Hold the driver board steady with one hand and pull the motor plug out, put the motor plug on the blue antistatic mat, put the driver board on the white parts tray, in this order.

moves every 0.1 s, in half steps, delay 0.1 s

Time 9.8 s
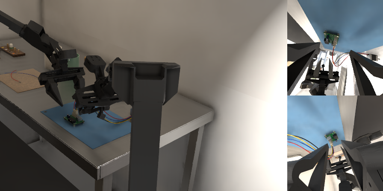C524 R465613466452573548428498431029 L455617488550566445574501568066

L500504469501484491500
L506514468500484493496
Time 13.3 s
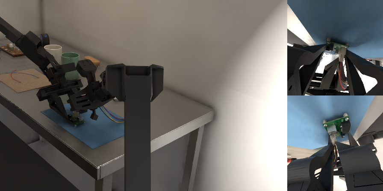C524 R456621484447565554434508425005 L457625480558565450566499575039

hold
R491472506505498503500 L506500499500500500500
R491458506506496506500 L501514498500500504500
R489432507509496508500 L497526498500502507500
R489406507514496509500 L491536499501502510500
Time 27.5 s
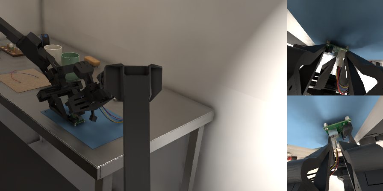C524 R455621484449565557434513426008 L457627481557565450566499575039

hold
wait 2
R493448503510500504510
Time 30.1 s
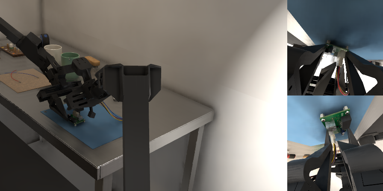C524 R454619485449564557435515425015 L457627481557565450566500575039

hold
R497480508503502502500
R497484508
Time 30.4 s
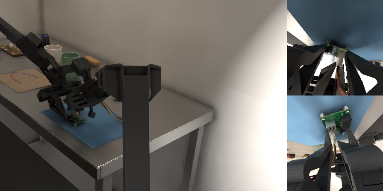C524 R454619485449564557435515425013 L457627481557565450566500575039

R497488508
R497492508502500501500
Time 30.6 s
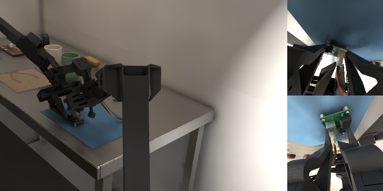C524 R454619485449564557435514425013 L457627481557565450566500575039

R498492506
R498490506
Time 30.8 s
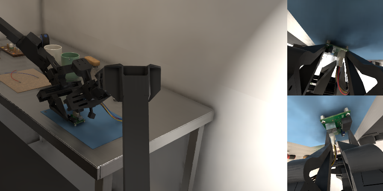C524 R454620485449565557435514425013 L457627481557565450566499575039

hold
hold
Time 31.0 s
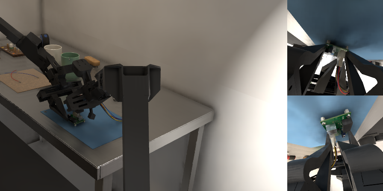C524 R454621485449565557435514425013 L457627481557565450566499575039

hold
R498484506503500502487
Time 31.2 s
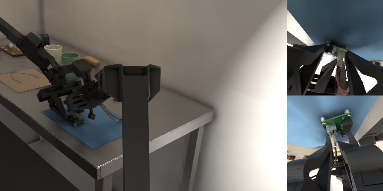C524 R454621485449565557435514425013 L457627481557565450566499575039

hold
hold
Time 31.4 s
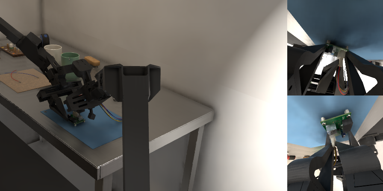C524 R454621485449565557435514425005 L457627481557565450566499575039

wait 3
R495472508505498503500 L497506498501502503500
R494456510506496506500 L491520499501502506500
R491430511510496506500 L487530499502502508500
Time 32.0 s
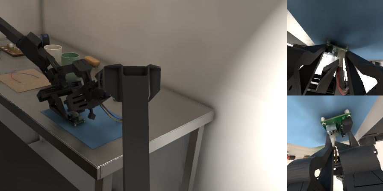C524 R454621485449565556435514425005 L457627481557565450566500575039

R491402511515498510500 L482540498503502511500
R488380511520500510500 L478548498503502514500
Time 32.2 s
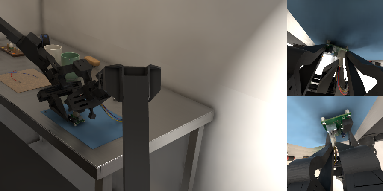C524 R454621485448565555436513424005 L457627480557565450566500575039

R487362513524500510500 L475554498
R487346513528500513500 L474556500504502517500
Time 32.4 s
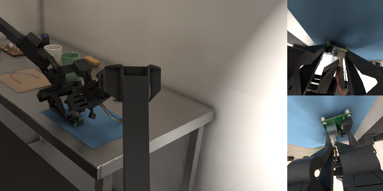C524 R454621485448566555436513424005 L457627480557565450566500575039

R486334515530500512500 L472560499
R485322516534502514500
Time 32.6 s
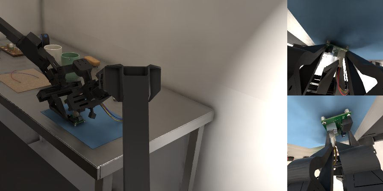C524 R454620485448566554436513424005 L457627480557565450566500575039

R485312516
R486304515538502515500 L472560499
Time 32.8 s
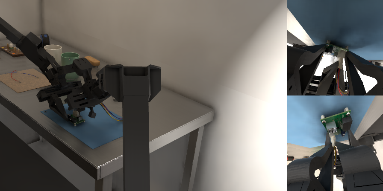C524 R454620485448566554436512424005 L457627480557565450566500575039

R486298515
R488302511
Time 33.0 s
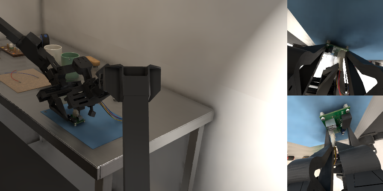C524 R454618486448565555436512424005 L457627480557565450566500575039

R494318506
hold
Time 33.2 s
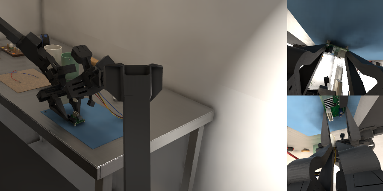C524 R453606487446559560435517426005 L457627480557565450566500575039

hold
hold
